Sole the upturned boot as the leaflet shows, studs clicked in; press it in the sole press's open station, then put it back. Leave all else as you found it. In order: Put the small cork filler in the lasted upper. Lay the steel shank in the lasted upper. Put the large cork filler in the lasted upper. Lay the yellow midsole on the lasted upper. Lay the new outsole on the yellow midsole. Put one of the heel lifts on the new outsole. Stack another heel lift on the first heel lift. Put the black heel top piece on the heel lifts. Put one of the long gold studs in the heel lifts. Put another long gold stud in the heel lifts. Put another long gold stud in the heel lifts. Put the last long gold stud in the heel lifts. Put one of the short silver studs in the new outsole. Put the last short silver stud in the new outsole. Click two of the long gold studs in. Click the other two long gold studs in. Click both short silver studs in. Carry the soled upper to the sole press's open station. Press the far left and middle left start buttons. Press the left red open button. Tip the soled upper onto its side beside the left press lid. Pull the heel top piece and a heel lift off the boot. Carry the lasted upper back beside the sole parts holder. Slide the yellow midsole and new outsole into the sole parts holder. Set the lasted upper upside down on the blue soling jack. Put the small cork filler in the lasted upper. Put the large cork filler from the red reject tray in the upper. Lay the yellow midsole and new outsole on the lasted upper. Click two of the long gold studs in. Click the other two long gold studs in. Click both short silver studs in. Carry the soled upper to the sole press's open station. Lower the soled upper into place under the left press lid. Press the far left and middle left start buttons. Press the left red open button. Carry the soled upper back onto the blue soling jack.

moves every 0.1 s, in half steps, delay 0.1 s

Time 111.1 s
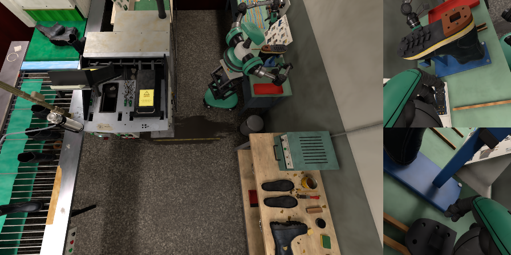C574 R773903561501600500495500600081t515498625i524595626m506595625r490540566l479539560e727832474 L716829652490597522461476589071t515512623i515396624m506457574r490460566l479461559e637802672

R500532500502500501500e503510510
R500520500
hold
hold
Ri500498500m500497500
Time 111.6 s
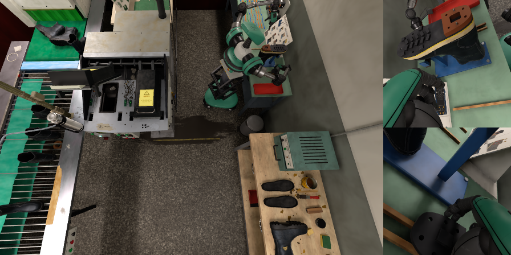C574 R774910562500600501495499600081t515498625i524595626m506595625r490540566l479539560e727834476 L716829652490597522461476589071t515512623i515396624m506457574r490460566l479461559e637802672

Rt500506500i500493500m500492500
Rt500510500i500489500m500488500
Rt500506500i500489500m500492500
Rt501500500i500501500m500499500
Rt500506501i500501500m500499500r500500498l500500499
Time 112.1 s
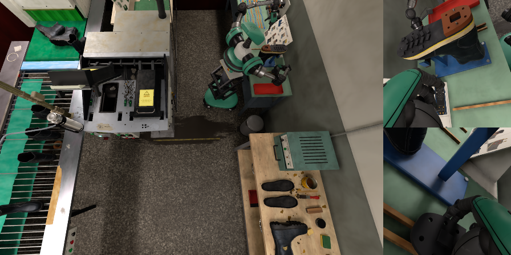C574 R774910562500600501495499600074t515499624i524587626m506589626r490540566l479539560e727834476 L716829652490597522461476589071t515512623i515396624m506457574r490460566l479461559e637802672

Rt500512501i499500500m500498499r500500497l500500497
Rt500513501i499496500m500495499l501500497
Rm500494499r500500497
Ri500494500m500493499r500500497l501501498
Rl500500498
Ri500495500m500493500r500500497l500500498
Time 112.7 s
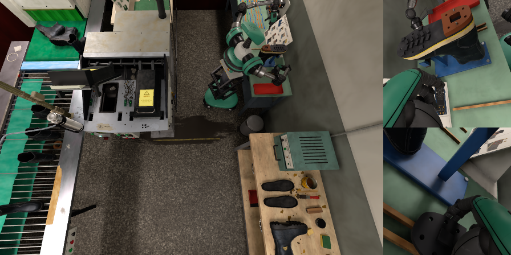C574 R774910562500600501495499600073t515501625i523589625m506590625r490540562l479540556e727834476 L716829652490597522461476589071t515512623i515396624m506457574r490460566l479461559e637802672

Rl500500498
hold
R500490500r500501497l500501498
R500478500
R498458499
R496440499r500501498l500501498
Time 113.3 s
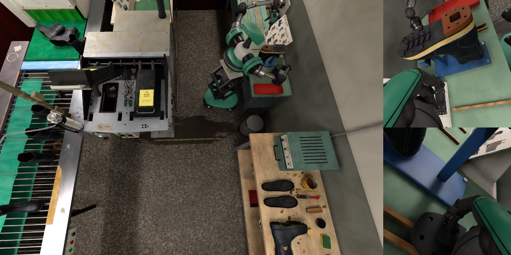C574 R774908561500600501495499600073t515501625i524588625m506590625r490541558l479541553e727834475 L716829652490597522461476589071t515512623i515396624m506457574r490460566l479461559e637802672

R491420490
R484404481e486458464
R478394474499498502500r499502499e481456460
R477392471e479460461
R478390470
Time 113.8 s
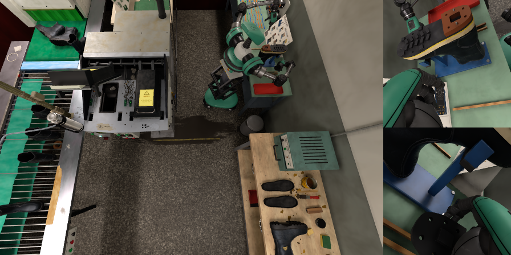C574 R771887558500600501495499600073t515501625i524588625m506590625r490542556l478542551e724825468 L716829652490597522461476589071t515512623i515396624m506457574r490460566l479461559e637802672

R475390471
R475390471
R474390473
R469392479500498500500e482470480
R461394491e485468488
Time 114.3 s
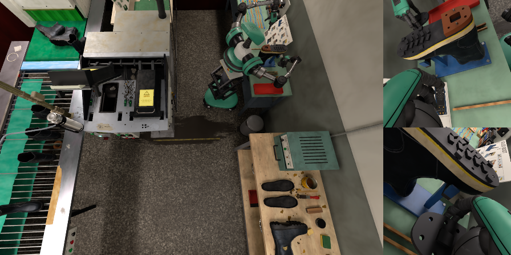C574 R764859550500600501495499600073t515501625i524588625m506590625r490543555l478542551e718818459 L716829652490597522461476589071t515512623i515396624m506457574r490460566l479461559e637802672

R448406512e490474494
R433420534e500474506
R425444554e507474516
R423464570e512472524
R421484580
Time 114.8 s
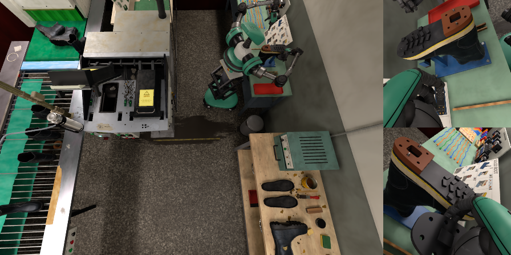C574 R750837555501600500494500600073t515501625i524588625m506590625r490543555l478542551e716811458 L716829652490597522461476589071t515512623i515396624m506457574r490460566l479461559e637802672

R422494583
R422496583500498500500
R422498583e522468554
R422498583
R424498582
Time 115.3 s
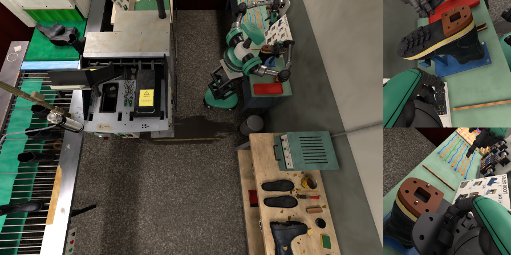C574 R729836575501600500493500600073t515501625i524588625m506590625r490543555l478542551e722804470 L716829652490597522461476589071t515512623i515396624m506457574r490460566l479461559e637802672

R439508568
R457522548
R478524523
R491512507
hold
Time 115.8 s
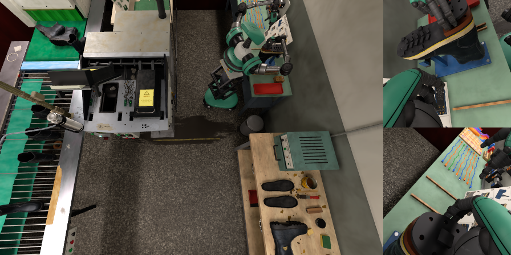C574 R716839590500600499493501600073t515501625i524588625m506590625r490543555l478542551e726800482 L716829652490597522461476589071t515512623i515396624m506457574r490460566l479461559e637802672

hold
hold
R500504500502498501500e498498495
R502510501504498501500
R502516501
